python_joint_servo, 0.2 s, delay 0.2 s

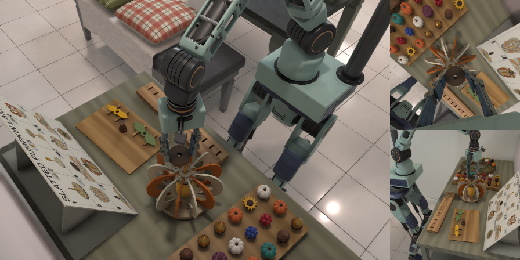R joints 17 29 24 93 -13 61 -51, 546 5 206, 0 0 -100, 88 -47 0, 57. Torso joints 406. Base. Camera 888 368 939, -45 -42 -79, -73 68 6
arm.servo_j([0.293, 0.514, 0.413, 1.618, -0.232, 1.060, -0.898])
arm.gripper.move(0.057)
torso.move(0.406)
base.move(0.000, 0.000, 0.000)

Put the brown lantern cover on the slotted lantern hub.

arm.servo_j([0.253, 0.526, 0.416, 1.636, -0.237, 1.034, -0.851])
arm.gripper.move(0.047)
